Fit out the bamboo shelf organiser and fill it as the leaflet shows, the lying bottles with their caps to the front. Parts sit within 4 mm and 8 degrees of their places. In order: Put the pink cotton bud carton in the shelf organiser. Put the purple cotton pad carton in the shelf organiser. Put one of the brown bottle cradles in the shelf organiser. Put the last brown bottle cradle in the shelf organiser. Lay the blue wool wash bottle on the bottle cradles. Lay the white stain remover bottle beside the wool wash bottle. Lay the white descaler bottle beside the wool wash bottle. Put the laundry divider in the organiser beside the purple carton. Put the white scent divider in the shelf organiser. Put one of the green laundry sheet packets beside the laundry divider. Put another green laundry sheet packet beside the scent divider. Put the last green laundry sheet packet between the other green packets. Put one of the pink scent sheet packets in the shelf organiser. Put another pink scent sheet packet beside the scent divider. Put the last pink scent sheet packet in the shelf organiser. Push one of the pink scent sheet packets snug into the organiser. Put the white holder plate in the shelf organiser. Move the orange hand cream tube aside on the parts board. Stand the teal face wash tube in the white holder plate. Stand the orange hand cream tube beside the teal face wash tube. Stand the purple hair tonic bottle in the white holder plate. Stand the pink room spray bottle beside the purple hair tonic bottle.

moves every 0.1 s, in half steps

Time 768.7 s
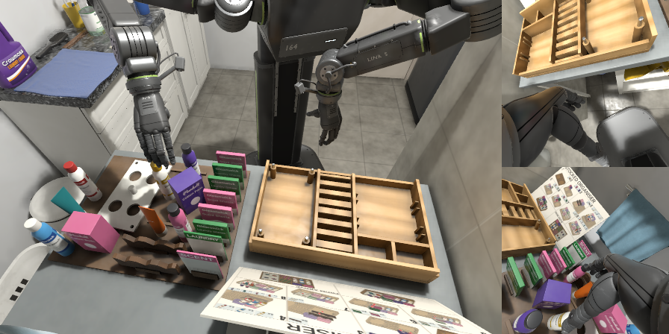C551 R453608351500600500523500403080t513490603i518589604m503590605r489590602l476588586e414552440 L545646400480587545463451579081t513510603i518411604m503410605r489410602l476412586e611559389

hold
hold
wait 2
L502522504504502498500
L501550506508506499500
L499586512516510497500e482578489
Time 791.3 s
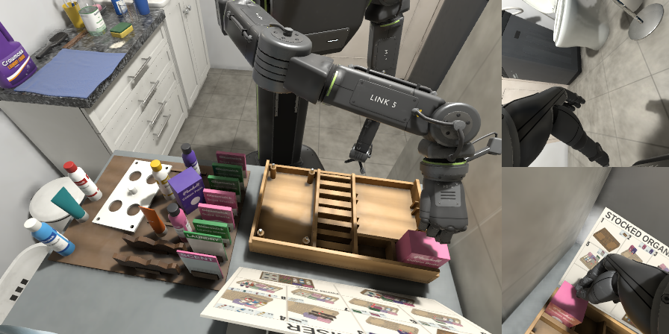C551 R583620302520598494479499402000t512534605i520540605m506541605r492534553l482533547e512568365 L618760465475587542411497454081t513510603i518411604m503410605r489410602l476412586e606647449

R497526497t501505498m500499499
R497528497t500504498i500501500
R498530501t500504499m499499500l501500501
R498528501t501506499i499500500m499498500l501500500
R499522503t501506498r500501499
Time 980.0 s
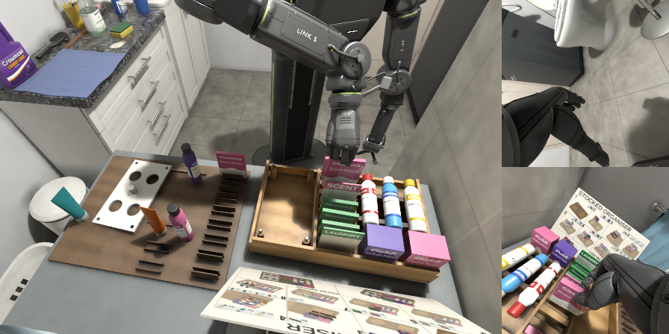C551 R550619344514599492479495402002t512526605i514545606m505537559r492534553l482533548e481543383 L635760478475587542412497453081t513510603i518411604m503410605r489410602l476412586e622647462

R500542504
hold
R499504503
hold
hold
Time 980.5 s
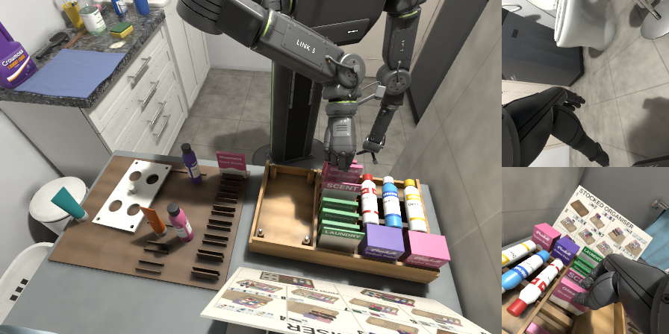C551 R550623344515598490479493402002t512526605i514545606m505537559r492534553l482533548e481547381 L635760478475587542412497453081t513510603i518411604m503410605r489410602l476412586e622647462

hold
hold
R499498498500502500500
R498500496502504499500
R498500495504506498500
R497500497504506498500
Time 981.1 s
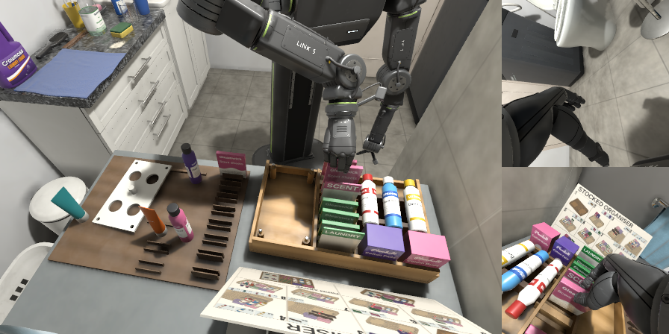C551 R550623344515598490477494403002t512526605i514545606m505537559r492534553l482533548e481547381 L635760478475587542412497453081t513510603i518411604m503410605r489410602l476412586e622647462

R496500495504506498500
R497504497
R497512499502504499500
R498520501
R501524502
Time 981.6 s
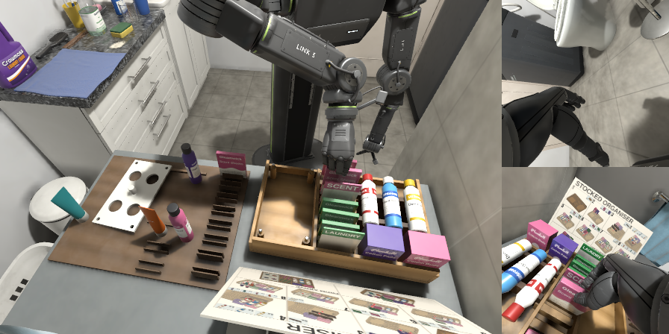C551 R549625343516598492474496403002t512526605i514545606m505537559r492534553l482533548e482548380 L635760478475587542412497453081t513510603i518411604m503410605r489410602l476412586e622647462

R501526502e512512492
R501526502e510510493
R499526503
hold
R498508501
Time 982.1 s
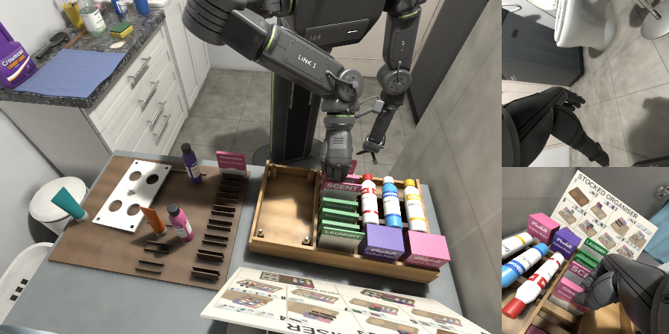C551 R549631343516598492474496403002t512526605i514545606m505537559r492534553l482533548e483551379 L635760478475587542412497453081t513510603i518411604m503410605r489410602l476412586e623647462

hold
hold
hold
R502502504494500501500
R502506504488498503500
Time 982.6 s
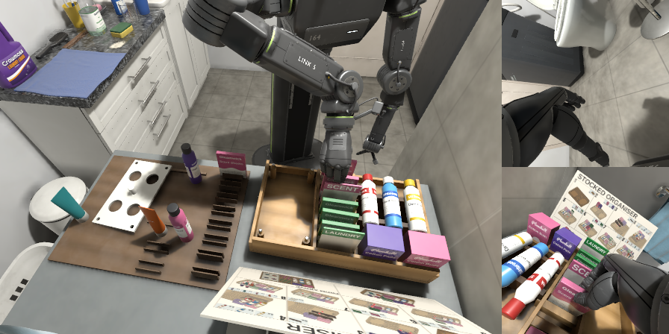C551 R549631343516598490474495404002t512526605i514545606m505537559r492534553l482533548e483551379 L635760478475587542412497453081t513510603i518411604m503410605r489410602l476412586e623647462

R500510504484498503500
R500510504482498504500
R500510504482498504500
R502510505484498503500
R502510504488498503500
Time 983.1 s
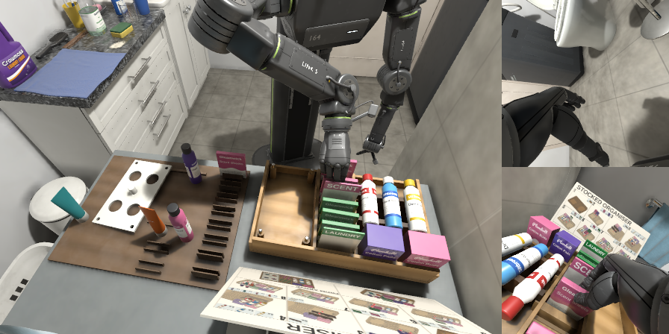C551 R549634343514597479476482405002t512526605i514545606m505537559r492534553l482533548e486554378 L635760478475587542412497453081t513510603i518411604m503410605r489410602l476412586e623647462

R502510504492500501500
R499506503
R499504503t501504499i500500499
Rt500501500
Rt500499500i500501500
Rt500499500i500502501
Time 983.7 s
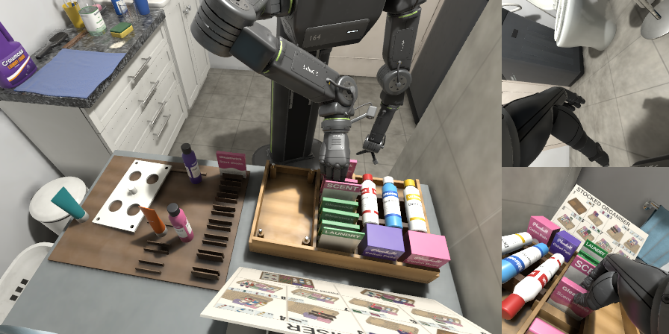C551 R549635343513596476476480405003t513525605i514544606m505537559r492534553l482533548e487555377 L635760478475587542412497453081t513510603i518411604m503410605r489410602l476412586e623647462

Rt500498500i500503501
Rt500498500i499504501
Rt500495500i499507500
Rt500493499i499512499m500500502r500500501l500500501
Rt500496499i499510499r500500502
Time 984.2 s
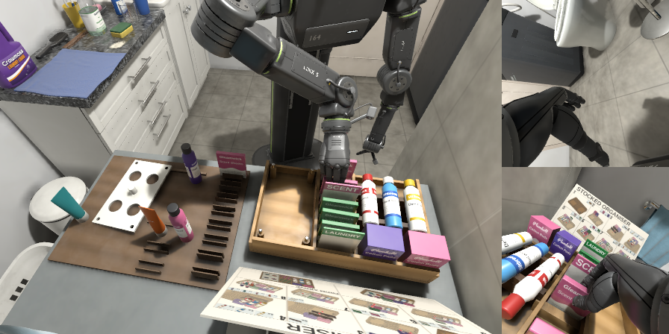C551 R549635343513596476476480405011t512520605i513551607m505537560r492534553l482533548e487556377 L635760478475587542412497453081t513510603i518411604m503410605r489410602l476412586e623647462

Rt500500499m500500502
Rt500503500i500503499m500500501l501500501
Rm500500501r500500501
R499494503
R499474503e498480505
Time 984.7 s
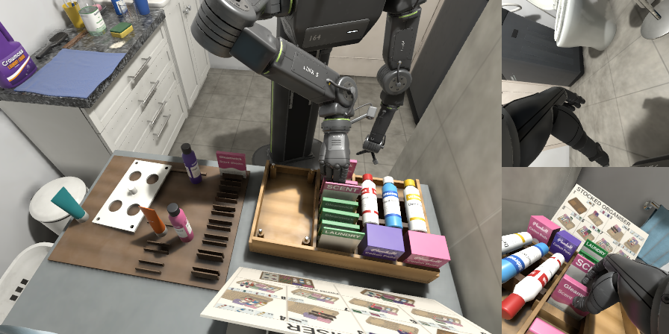C551 R549635343513596476476480405014t512521605i513558605m505537562r492534555l482533550e487555377 L635760478475587542412497453081t513510603i518411604m503410605r489410602l476412586e623647462

R496452502t500498500i500502500e488466512
R485444507505500498500e471460519
R468448512514500496500
R441456520525500493500
R416464527534500489500e379492562
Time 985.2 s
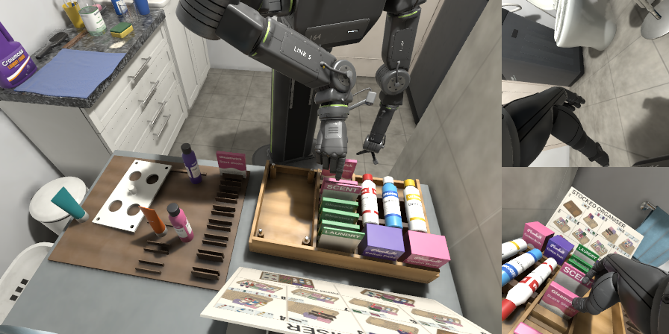C551 R545625345515597482475486404017t512519605i513559605m505537562r492534555l483533550e479548382 L635760478475587542412497453081t513510603i518411604m503410605r489410602l476412586e621647462

R399472535542500486500e359518577
R394478537545500484500e357542587
R395484539545500484500e368564591
R393488540543498483500e383568597
R386496543529498482500 Le496500500
